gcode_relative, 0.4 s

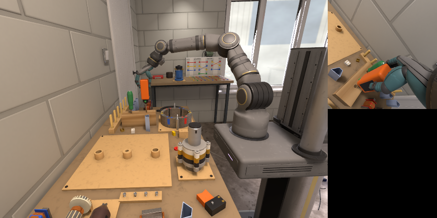R 515 -257 217, 0 -5 -100, 100 8 0, 35, tips 19 13 105, 20 61 105, 8 60 105. Base. Camera 418 614 383, -1 -94 -33, -100 2 -3

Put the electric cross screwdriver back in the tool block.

G91 G1 X0.1 Y-0.8 Z-17.8 A0.0 B0.0 C0.0 S20.4
